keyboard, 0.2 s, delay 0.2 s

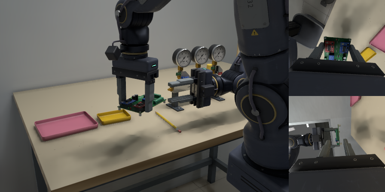R 80 260 760, -91 1 -42, 1 100 0, 38. L -26 259 670, -1 100 -1, -81 0 59, 74. Camera 388, 0 34 94, 100 1 0

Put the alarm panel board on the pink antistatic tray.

L> a38 f10 w16 e3 x10
